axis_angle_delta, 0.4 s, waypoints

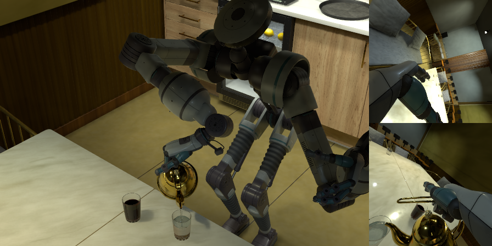R 714 102 943, 18 -21 -96, 67 -69 28, 0, tips 85 118 98, 33 58 74, 7 55 68. L 623 599 1135, 72 -69 11, -67 -64 38, 119, tips 21 13 152, 30 -130 154, 6 -130 154. Camera 1731 1066 2050, -63 -56 -54, -65 76 -2

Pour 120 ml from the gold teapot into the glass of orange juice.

right position: -0.1 0.1 0.3; rotation: -0.56 0.83 0.02 0.6; thumb: -0.1 0.0 0.0; index: 0.0 0.2 -0.2; middle: 0.0 0.2 -0.1
left position: -0.1 0.0 0.0
